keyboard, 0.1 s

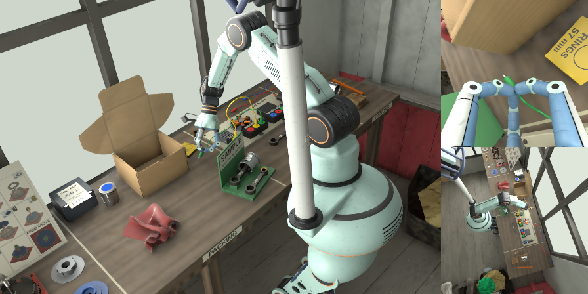R -163 900 1237, -24 82 -51, 34 57 75, 3, tips 0 -9 130, 10 4 132, -8 3 132. Base. Camera 947, -6 58 81, 99 11 0

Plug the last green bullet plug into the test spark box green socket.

> r3 x3
